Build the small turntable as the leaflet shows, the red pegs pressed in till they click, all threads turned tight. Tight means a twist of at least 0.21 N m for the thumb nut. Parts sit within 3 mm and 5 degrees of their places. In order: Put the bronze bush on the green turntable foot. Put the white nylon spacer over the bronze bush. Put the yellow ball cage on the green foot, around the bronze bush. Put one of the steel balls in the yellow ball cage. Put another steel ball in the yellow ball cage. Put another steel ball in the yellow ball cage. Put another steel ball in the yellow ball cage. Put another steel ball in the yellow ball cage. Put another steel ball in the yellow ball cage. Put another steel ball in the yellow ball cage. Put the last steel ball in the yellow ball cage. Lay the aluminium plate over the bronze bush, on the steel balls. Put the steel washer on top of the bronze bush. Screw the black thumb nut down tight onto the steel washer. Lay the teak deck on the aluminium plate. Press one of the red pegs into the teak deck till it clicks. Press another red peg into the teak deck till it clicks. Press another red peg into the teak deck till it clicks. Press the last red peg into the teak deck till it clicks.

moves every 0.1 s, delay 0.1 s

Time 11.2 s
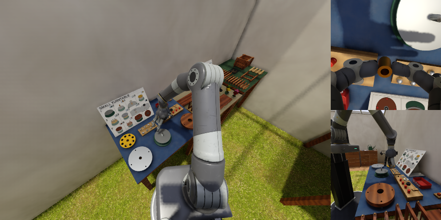C549 R498698390500600501433501426017t500477657i530598676m500517660r470598676e537556336

R499494477500483500500i500498500r500498500
R499495476500483500500
R499496476499483500500i500496501r500497501
R499496477499483500500
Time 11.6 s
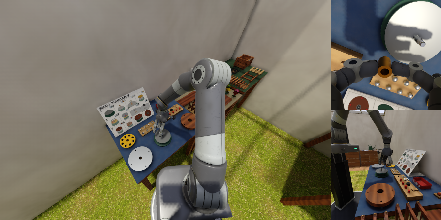C549 R497695379500600501455501411017t500477657i530596675m500517660r470596675e539551331

R499497477500484500500
R499499476500484500500
R499501476499485500500
R499504480499489500500
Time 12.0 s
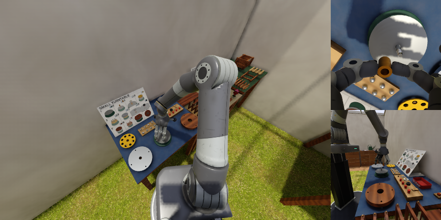C549 R497694369500600501479501402017t500477657i530594676m500517660r470595676e540547327

R500507486
R500507492
hold
hold
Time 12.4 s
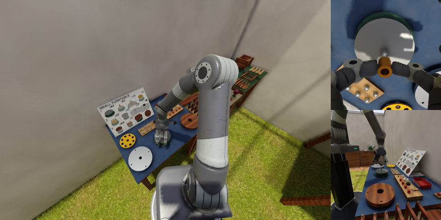C549 R497697362500600500489500401017t500477657i530594676m500517660r470595676e540546326

hold
R499501501499499501500
R498501502498499502500
R499503502499500502500
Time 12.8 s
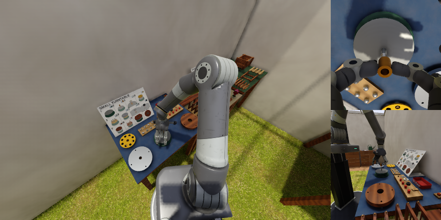C549 R496697362499600499490499401017t500477657i530594676m500517660r470595676e540547327

R500506501
R500508500
R500508500
R501509500
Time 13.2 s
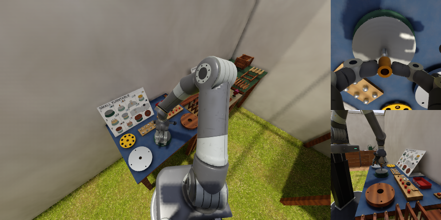C549 R496700363498600498490498401017t500477657i530594676m500517660r470595676e541549329

R500511500
R500512500
R500512500
R500512500
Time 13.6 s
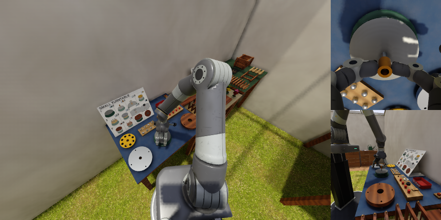C549 R496704363498600498490498401017t500477657i530594676m500517660r470595676e539552332

R500512500
R500510500
R500507499
R500503500
